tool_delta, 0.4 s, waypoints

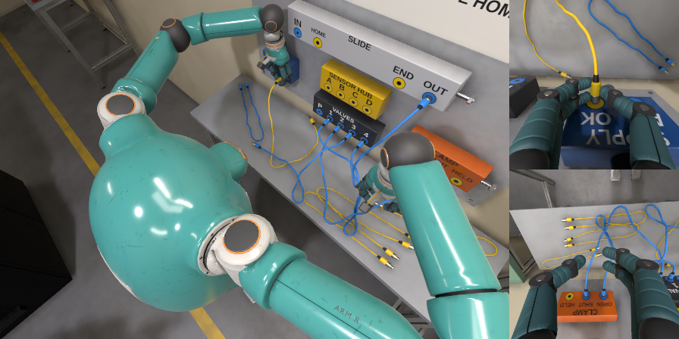R 212 621 249, 10 99 8, -69 1 73, 24, tips 0 -21 145, 12 20 146, -12 20 146. L -1 701 770, 5 100 5, -67 -1 74, 9, tips 0 15 144, 12 -11 146, -12 -10 146. Base. Camera 1675, -11 86 49, 99 13 0

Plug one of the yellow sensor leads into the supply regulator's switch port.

R498500501500500500501t500500500i500500500m500500500 L485501501500499500491t500469482i500525487m500525486 B501500500
